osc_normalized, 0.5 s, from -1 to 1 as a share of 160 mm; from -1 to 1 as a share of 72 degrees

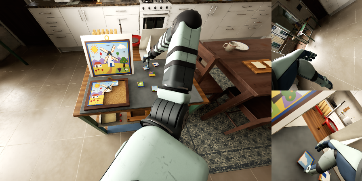R 408 -627 62, 0 2 -100, 84 -54 -1, 62, tips 13 2 105, 20 76 105, 5 76 105, -8 34 55. L 453 378 261, 0 1 -100, -99 -15 0, 81, tips 13 10 103, 18 -89 104, 3 -89 105, -11 -90 102. Base. Head -53 55. Camera 96 -58 576, 34 -46 -82, -80 -60 0

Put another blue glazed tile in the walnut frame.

[-0.011, 0.001, -0.073, -0.006, -0.003, -0.007, -0.55, 0.000, 0.000, 0.000, 0.000, 0.000, 0.000, 0.000, 0.000, 0.000, 0.000, 0.000, 0.000, 0.000, 0.000, 0.000, 0.000, 0.000, 0.000, -1.00, 0.000, 0.000, 0.000, 0.000, 0.000, 0.000, 0.000, 0.000, 0.000, 0.000, 0.000, 0.000, 0.000, 0.000, 0.000, 0.000, 0.000]
